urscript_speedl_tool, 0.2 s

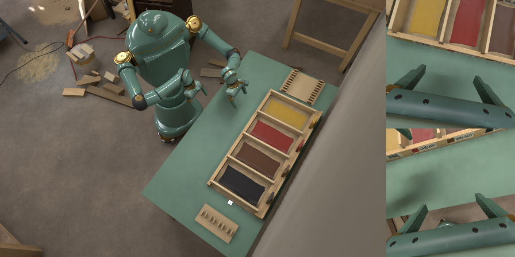R -89 1428 920, 40 87 -28, -57 0 -82, 110. L 151 1425 916, 34 91 -24, -57 0 -82, 110. Base. Camera 2396, -8 89 45, 100 9 0

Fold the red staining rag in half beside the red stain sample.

halt
